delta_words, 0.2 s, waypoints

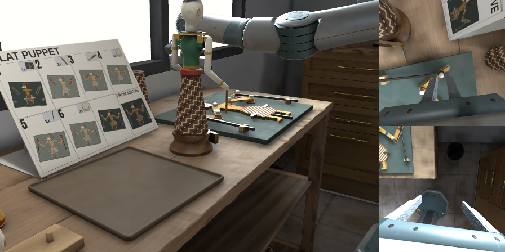R 654 79 1445, 0 100 0, 65 0 76, 128. L 4 314 1157, 0 100 0, -80 0 60, 24. Base. Camera 365, 0 31 95, 100 0 0

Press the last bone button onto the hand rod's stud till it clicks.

R right 0 L left 2 up 10 near 3 B500500500
